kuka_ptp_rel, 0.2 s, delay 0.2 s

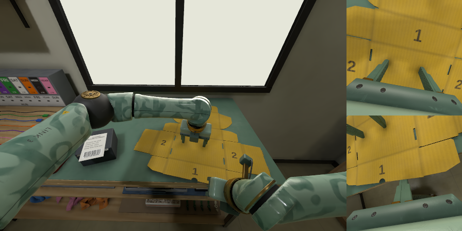R joints 102 34 -109 136 68 -83 134, 428 -61 12, 40 26 -88, 9 -96 -25, 0. L joints 102 12 -98 79 104 -91 97, 604 25 17, 21 0 -98, 0 -100 0, 80. Torso joints 194. Base. Head 14 38. Camera 216 21 459, 76 19 -62, 24 -97 0

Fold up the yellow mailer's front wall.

R: PTP_REL {A1 3.47, A2 1.87, A3 1.77, A4 -2.80, A5 5.99, A6 3.68, A7 -6.94}
R: GRIP(0.1)
L: PTP_REL {A1 0.16, A2 0.03, A3 0.01, A4 0.15, A5 0.09, A6 -0.10, A7 0.14}
